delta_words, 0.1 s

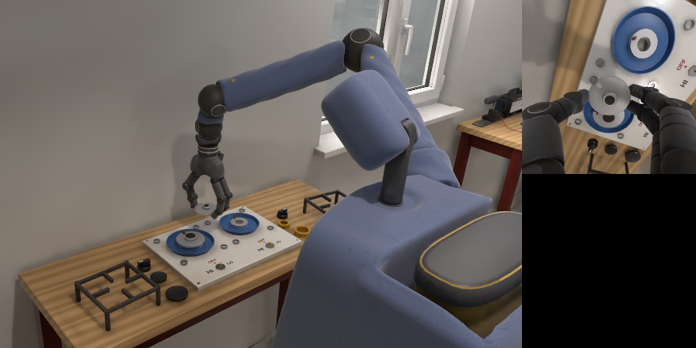R -124 779 1454, -1 100 0, 87 1 -49, 63, tips 0 -44 176, 15 42 178, -15 42 178. Base. Camera 871, 2 41 91, 100 -6 0

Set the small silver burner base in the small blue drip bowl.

R right 53 down 3 away 28 ccw 16 close 15t500519496i500485497m500486497 B500500500
